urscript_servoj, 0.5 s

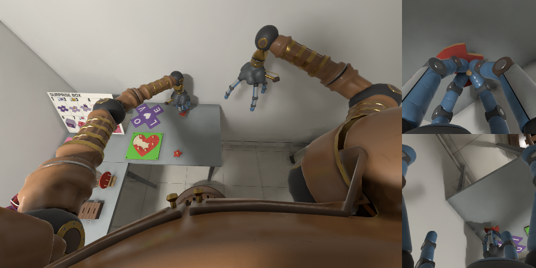R joints 67 79 -84 114 82 -99 -45, 611 -372 1129, 0 0 -100, 0 100 0, 195, tips 0 -110 179, 109 0 179, 0 109 179, -109 0 179. L joints 11 67 -92 58 71 -76 -56, 787 -5 869, 0 0 -100, 28 96 0, 7, tips 0 13 179, 13 0 179, 0 -14 179, -14 0 179. Torso joints 459. Base. Camera 103 -16 1686, 47 -9 -88, -19 -98 0
servoj([1.1748, 1.3732, -1.4746, 1.9848, 1.4250, -1.7347, -0.7826]) # right
rq_move(0) # right
set_thumb([0.000, -0.110, 0.179]) # right
set_index([0.109, 0.000, 0.179]) # right
set_middle([0.000, 0.109, 0.179]) # right
set_ring([-0.109, 0.000, 0.179]) # right
servoj([0.1862, 1.1741, -1.6012, 1.0126, 1.2370, -1.3324, -0.9835]) # left
rq_move(245) # left
set_thumb([0.000, 0.013, 0.179]) # left
set_index([0.013, 0.000, 0.179]) # left
set_middle([0.000, -0.014, 0.179]) # left
set_ring([-0.014, 0.000, 0.179]) # left
set_torso([0.459])
set_base([0.000, 0.000, 0.0000])

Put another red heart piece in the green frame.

servoj([0.1890, 1.1790, -1.5959, 1.0190, 1.2422, -1.3464, -0.9833]) # left
rq_move(255) # left
set_thumb([0.000, 0.008, 0.176]) # left
set_index([0.005, 0.000, 0.174]) # left
set_middle([0.000, -0.005, 0.174]) # left
set_ring([-0.005, 0.000, 0.174]) # left
set_base([0.000, 0.000, -0.0002])
